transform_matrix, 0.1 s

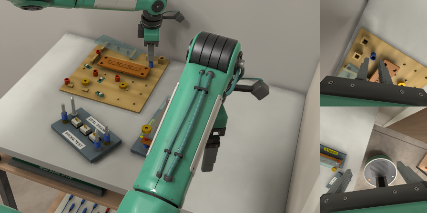R 578 11 301, 0 0 -100, 0 -100 0, 110. L 574 633 61, 0 1 -100, -15 -99 -1, 23. Base. Camera 384 -530 917, 14 72 -68, 99 -15 5
right matrix: 1.000 0.000 -0.002 0.578 0.000 -1.000 -0.002 0.011 -0.002 0.002 -1.000 0.301; gripper: 0.110
left matrix: 0.989 -0.149 0.000 0.574 -0.149 -0.989 0.007 0.633 -0.001 -0.007 -1.000 0.061; gripper: 0.023
base: 0.000 0.000 0.000

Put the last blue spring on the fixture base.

left matrix: 0.989 -0.149 0.000 0.575 -0.149 -0.989 0.006 0.633 -0.001 -0.006 -1.000 0.056
